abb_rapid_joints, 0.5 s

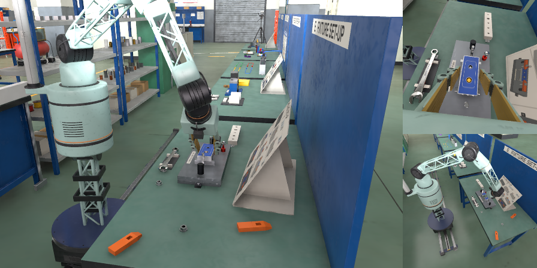R joints 138 61 83 -147 -65 -149, -438 -645 80, 60 -13 -79, -21 -98 0, 64. Torso joints 220. Base. Camera -1640 -615 586, 94 -1 -35, -1 -100 0
MoveAbsJ [138.2,61.2,83.0,-146.7,-64.9,-148.7], vmax, fine, tool0;
g_MoveTo 64.2;
Set_torso [220.0];
Set_base [0.0,0.0,0.0];

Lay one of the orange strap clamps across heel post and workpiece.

MoveAbsJ [138.5,59.1,82.9,-147.3,-66.7,-147.4], vmax, fine, tool0;
